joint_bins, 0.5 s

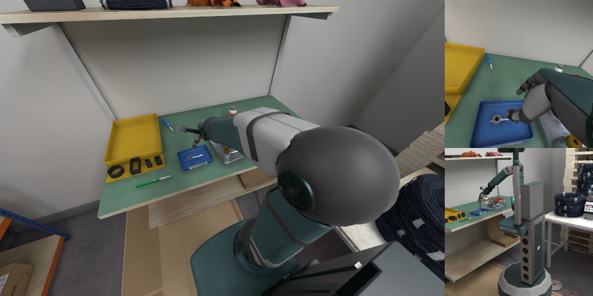R joints 0 -9 132 10 40, 518 33 124, 26 39 -89, 86 -51 2, 26, tips 15 19 124, 15 75 125, 6 44 74. Torso joints 485. Base. Head -26 46. Camera 12 138 593, 63 -30 -72, -43 -90 0

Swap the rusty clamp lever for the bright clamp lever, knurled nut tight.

118 147 149 87 138 70 128 128 128 128 128 128 128 128 128 128 128 128 128 128 128
